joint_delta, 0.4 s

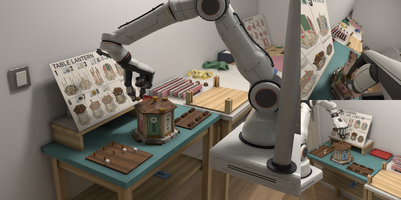R joints -18 27 89 -64 102 96, 609 48 189, -1 0 -100, -17 -98 0, 8, tips 21 45 176, 22 86 178, 10 64 89, -15 61 80, -31 60 72. Torso joints 530. Base. Camera -338 1160 720, 58 -73 -35, -79 -61 -3

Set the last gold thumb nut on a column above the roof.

R500503505503491508492t502510498i501491498m500500500r500500500l501500500 B500500500
